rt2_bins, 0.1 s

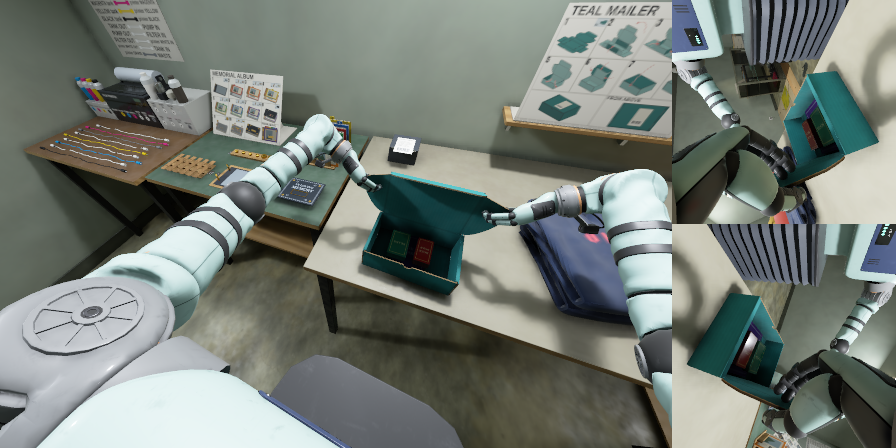R 612 -145 978, 49 57 -66, -77 64 -1, 19, tips 13 24 104, 18 55 105, 3 56 105. L 610 161 976, 49 -56 -67, 76 65 1, 19, tips 13 -22 104, 17 -53 105, 4 -54 105. Base. Head 25 45. Camera 116 34 1399, 57 30 -76, 42 -91 -4

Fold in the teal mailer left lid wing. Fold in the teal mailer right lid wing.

0 128 128 128 128 128 128 217 128 129 128 128 127 128 128 127 128 128 127 128 126 127 128 216 128 127 128 128 129 128 127 125 128 128 128 128 128 128
